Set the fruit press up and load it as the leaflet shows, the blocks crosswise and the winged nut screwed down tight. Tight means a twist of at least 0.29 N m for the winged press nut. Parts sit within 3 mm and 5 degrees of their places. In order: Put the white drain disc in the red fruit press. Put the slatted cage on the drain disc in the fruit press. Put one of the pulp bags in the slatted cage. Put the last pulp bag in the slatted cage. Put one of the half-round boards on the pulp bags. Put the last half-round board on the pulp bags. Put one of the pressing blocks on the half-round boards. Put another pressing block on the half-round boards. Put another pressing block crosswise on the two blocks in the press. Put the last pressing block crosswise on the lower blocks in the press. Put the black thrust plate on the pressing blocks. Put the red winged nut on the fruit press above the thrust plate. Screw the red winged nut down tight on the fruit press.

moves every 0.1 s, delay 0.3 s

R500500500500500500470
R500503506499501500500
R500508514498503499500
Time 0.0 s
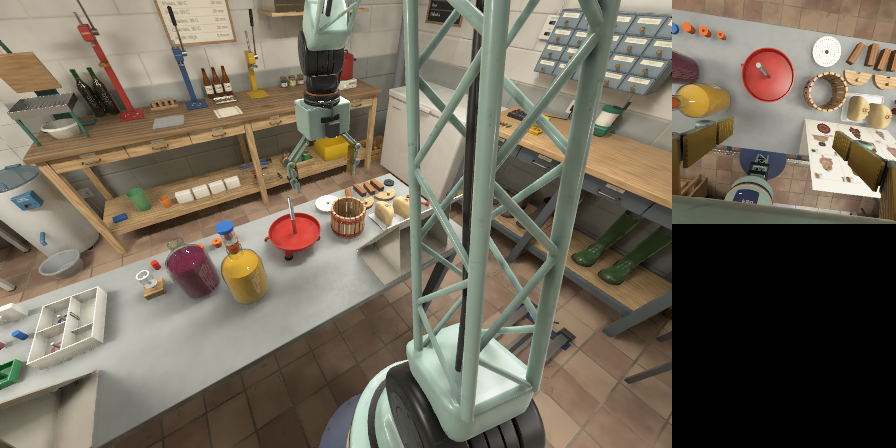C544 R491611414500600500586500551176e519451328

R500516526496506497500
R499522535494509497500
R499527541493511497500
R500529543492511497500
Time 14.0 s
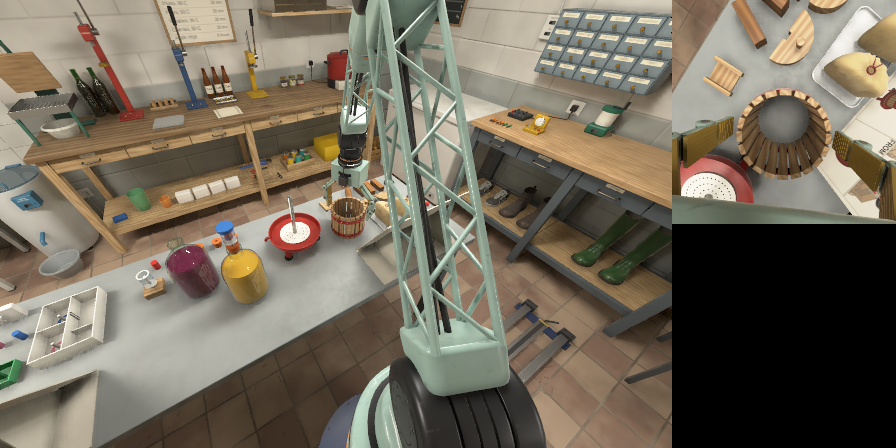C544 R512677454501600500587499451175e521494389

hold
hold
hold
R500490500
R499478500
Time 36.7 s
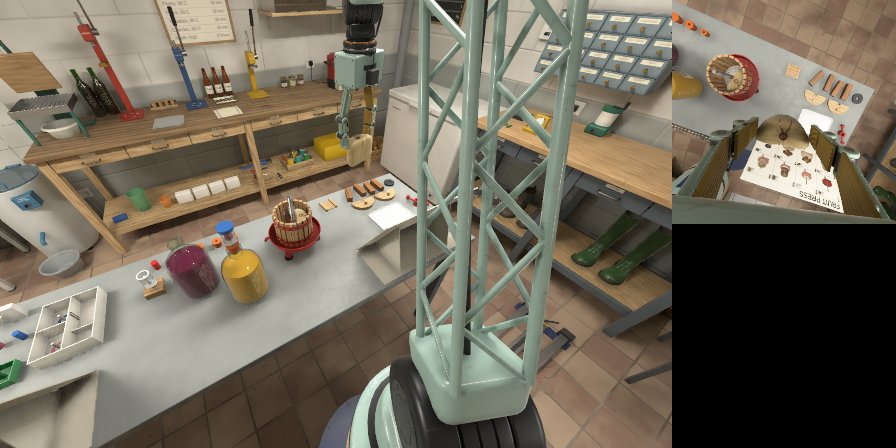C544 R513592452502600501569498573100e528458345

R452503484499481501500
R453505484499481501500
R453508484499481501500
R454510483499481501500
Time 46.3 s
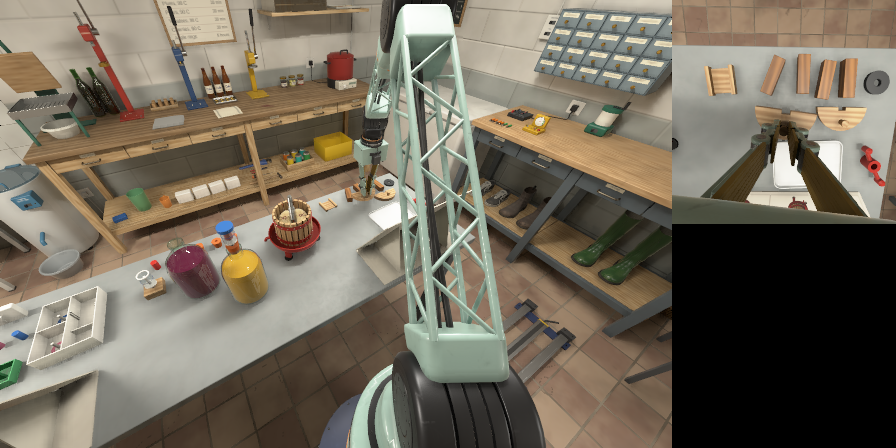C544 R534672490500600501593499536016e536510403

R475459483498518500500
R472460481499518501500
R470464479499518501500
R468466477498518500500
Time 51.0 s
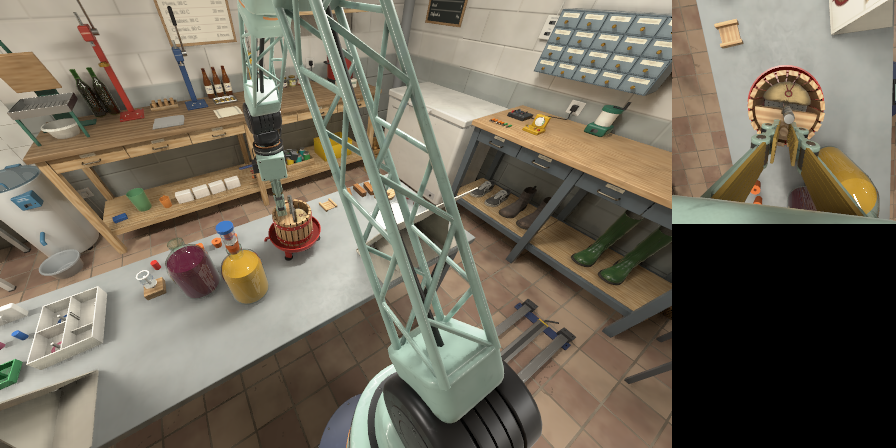C544 R448651428501600500526500403016e486478361

hold
hold
R500489500
R500476500
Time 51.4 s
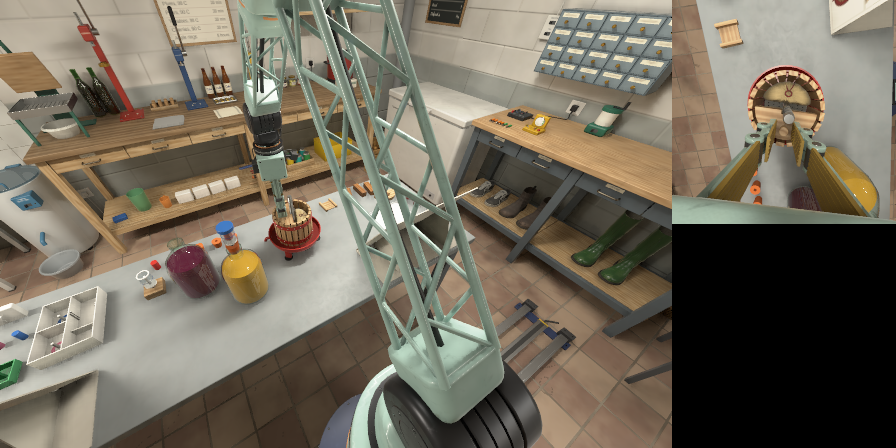C544 R448651428501600500526500403030e486478361

R500461500
R501454501500501500506
R506454504499502500500
R514461509499504500500
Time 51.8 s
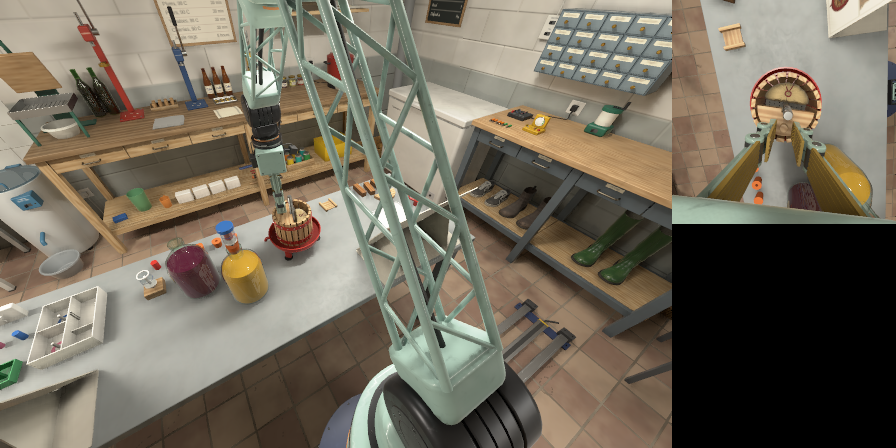C544 R448644428501600500526500403030e487476358

R528481519499508500500
R540497527499512500500
R545508532499513500500
R545509531500513499500
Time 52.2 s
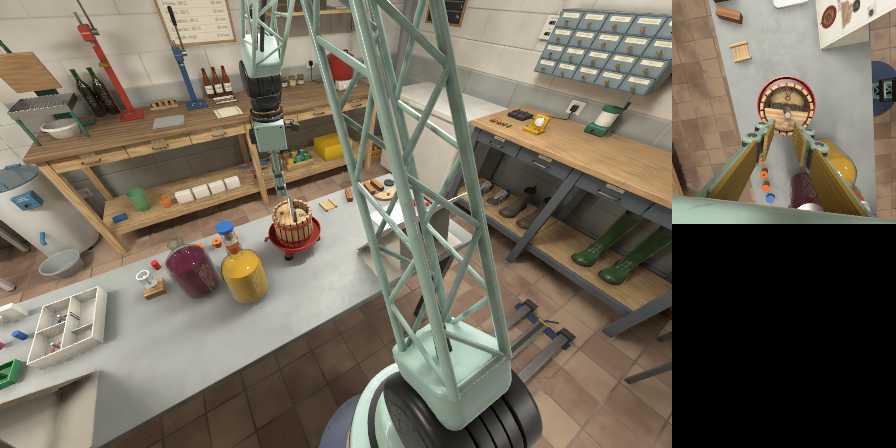C544 R452626431500600501522501402036e494467350

R545508530501513499500
R545509530501513499500
R546511530501513499500
R545511530501513498500
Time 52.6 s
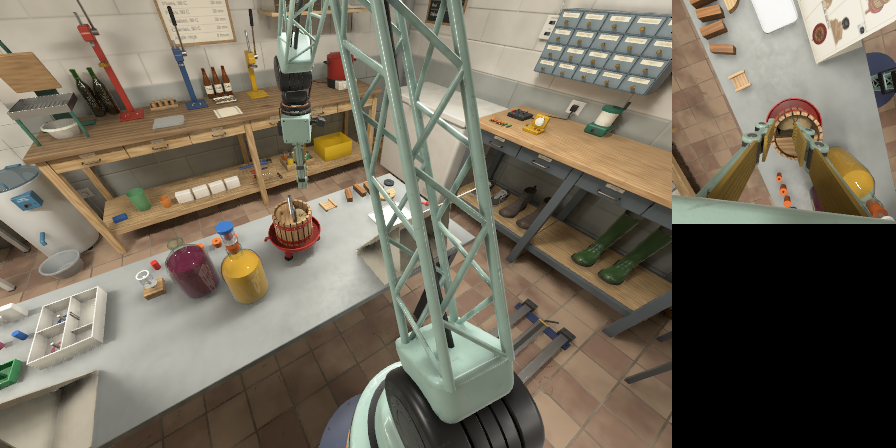C544 R471628445499600499502499400036e503470358

R545512530501513498500
R544513530501513499500
R544513530502512499500
R544513530502512498500
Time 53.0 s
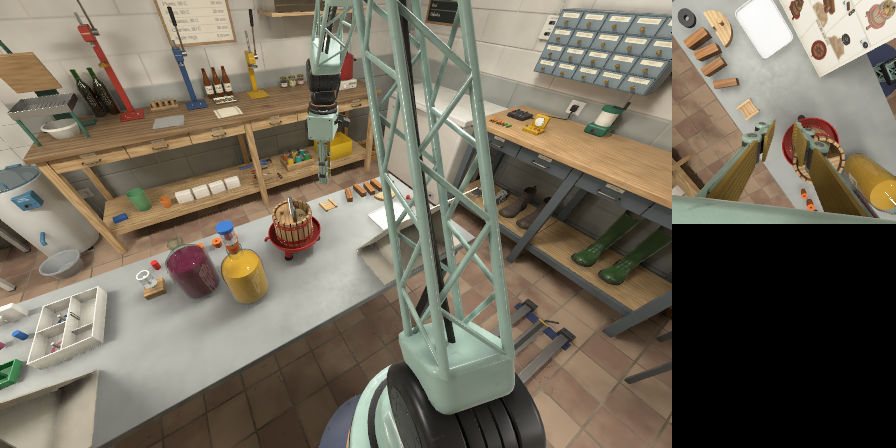C544 R491633458499600498482498402036e513475367

R544514530502513498500
R544515529502513499500
R544517529501513499500
R543518530501513499500
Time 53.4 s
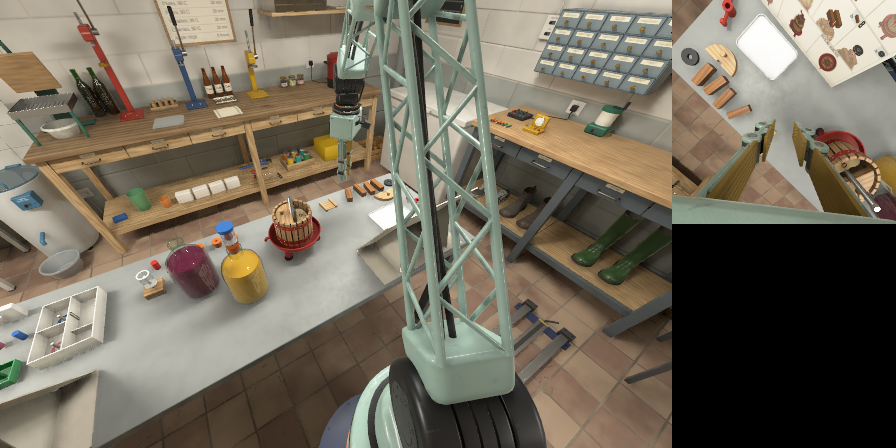C544 R510638471499600498464498407036e523482377

R543519530502513498500
R543519529502513498500
R542520529502513499500
R542523528502513499500
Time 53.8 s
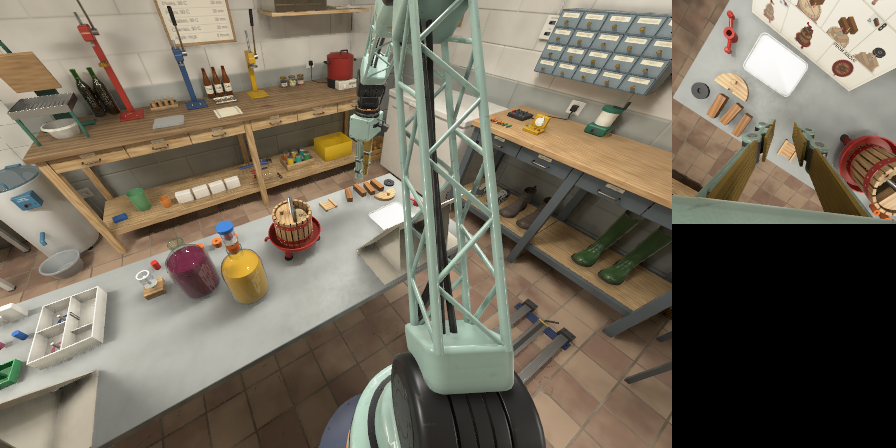C544 R529645483499600498446498416036e533491388

R541525527502512499500
R539527527502512498500
R537531526502513498500
R533534524503513499500
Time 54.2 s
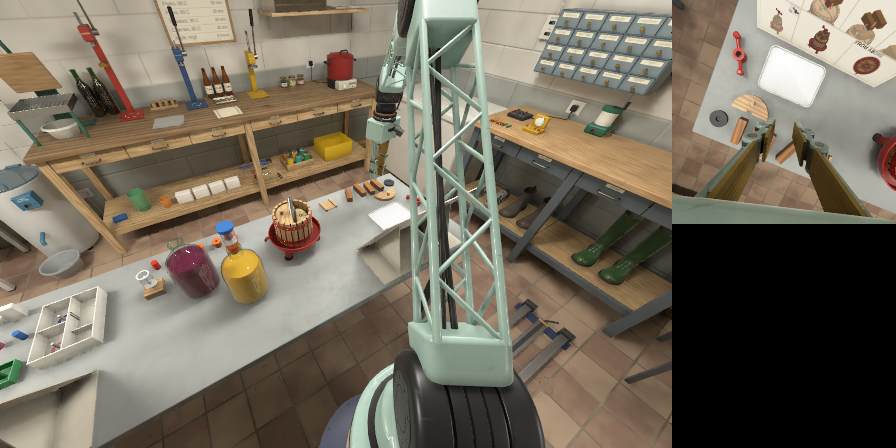C544 R547654496499600498431498428036e543503398

R526535518503511499500
R517532512502509499500
R508525507502506498500
R503517503502504498500
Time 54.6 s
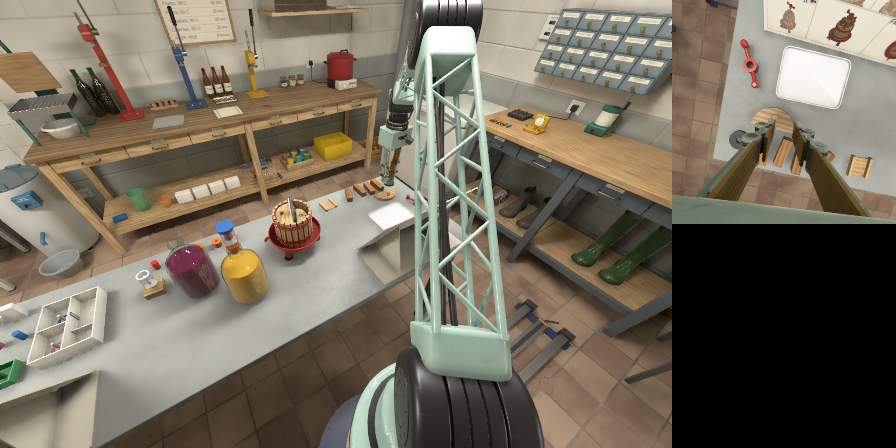C544 R563668506499600498418498442036e552519407

R500507500
hold
hold
hold
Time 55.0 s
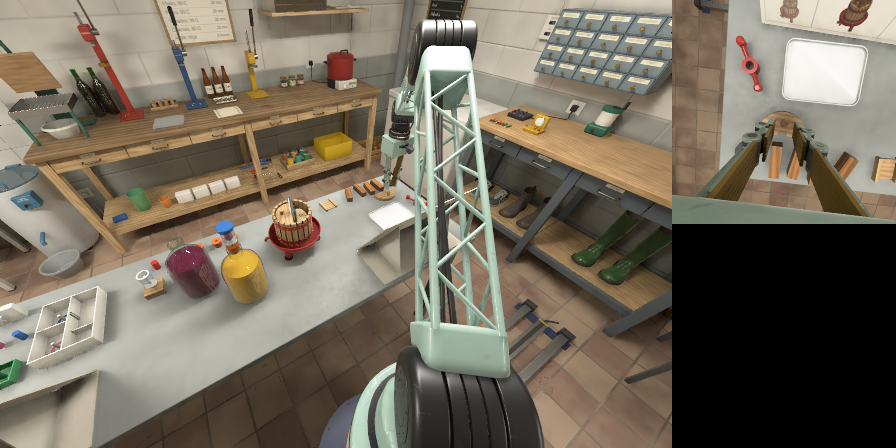C544 R566677509500600499414499449036e555528412

hold
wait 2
R500508501
R500517501
R500523501
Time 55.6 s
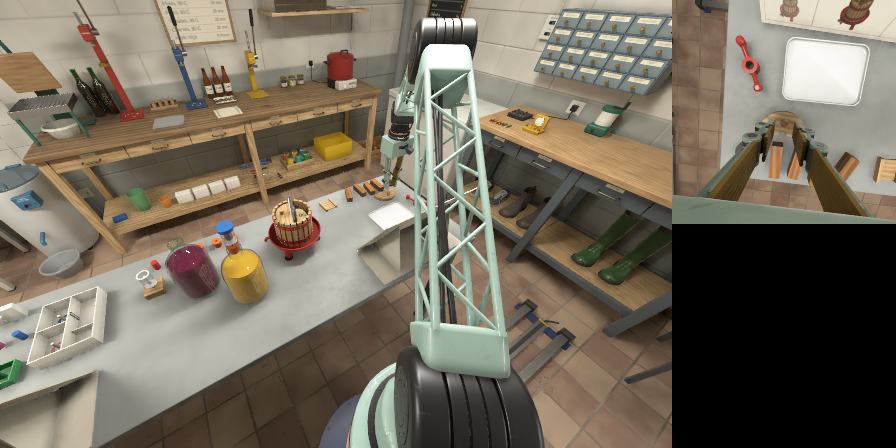C544 R566677509500600500414500449036e555527412

R500522500
R500517500
R500511500501500500464
R500505500
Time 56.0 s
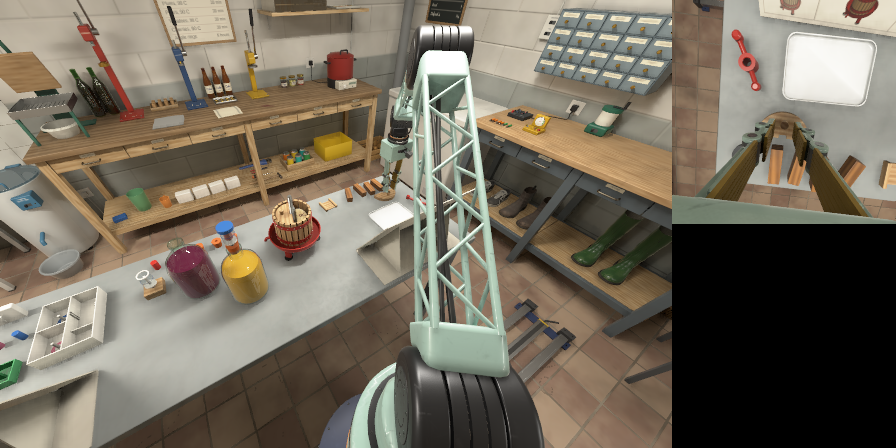C544 R566683509500600499414500449036e555531414

R500503500
hold
hold
hold
